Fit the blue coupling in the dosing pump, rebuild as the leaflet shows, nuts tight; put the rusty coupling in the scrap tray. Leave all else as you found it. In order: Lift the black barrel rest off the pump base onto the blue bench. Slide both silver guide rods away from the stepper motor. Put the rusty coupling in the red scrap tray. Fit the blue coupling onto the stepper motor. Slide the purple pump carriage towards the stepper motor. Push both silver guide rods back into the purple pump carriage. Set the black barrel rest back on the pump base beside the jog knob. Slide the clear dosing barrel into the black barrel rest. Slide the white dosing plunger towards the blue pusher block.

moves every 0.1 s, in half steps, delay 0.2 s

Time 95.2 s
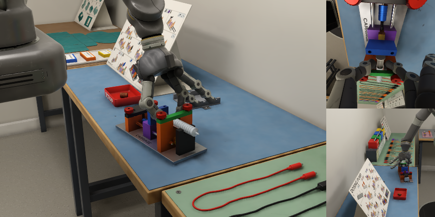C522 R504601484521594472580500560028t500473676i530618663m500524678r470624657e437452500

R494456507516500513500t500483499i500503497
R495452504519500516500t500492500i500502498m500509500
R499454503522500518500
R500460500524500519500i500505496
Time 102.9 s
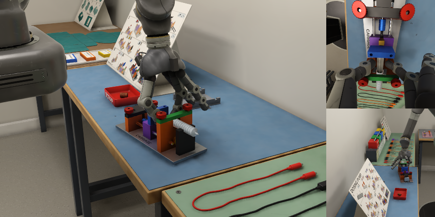C522 R502601486510598486580500560025t500475675i530616665m500523678r470612667e455443487

R505500492486498490500i500509492r500505496e450528538
R505500492489498493500r500503497e465522526
R504500494494500496500r500502499e480514514
Re492506507
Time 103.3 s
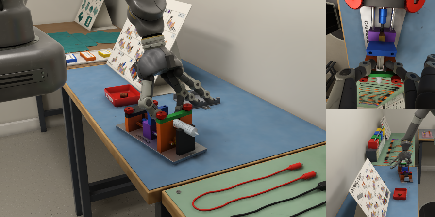C522 R503601484520594474580500560025t500475675i530622660m500523678r470624658e440450498

Rt500499501
hold
R500498500t500494501m500505501
R498486505505500502500t500484500m500514500
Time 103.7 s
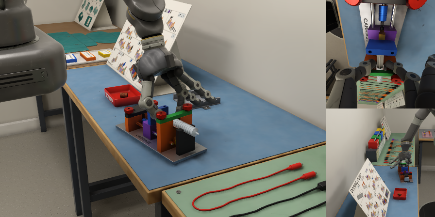C522 R504601484520594473580500560025t500475676i530622659m500523678r470625657e439451499

R493470509508500505500t500473499m500521500
R492458507512500510500t500481500
R494454507518500514500t500490500
R497456503522500518500t500498500m500504500
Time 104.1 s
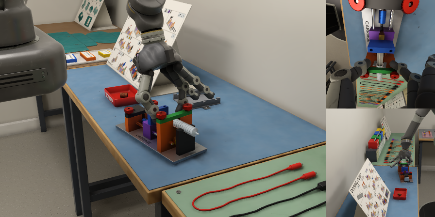C522 R502595485516596478580500560064t500454676i530623659m500541678r470625657e442443492

R500458500524500519500
R502460499526500518500
R500462500527500520500m500501500
R500462500525500521500
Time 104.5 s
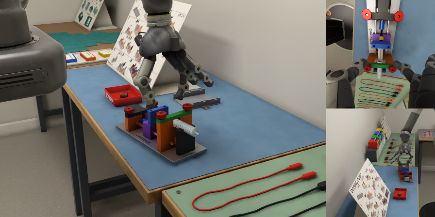C522 R502586486504600496580499560069t500452676i530623659m500545678r470625657e453431472

R503464501525500521500
R501472502521500516500
R500480500515502511500
R500490500
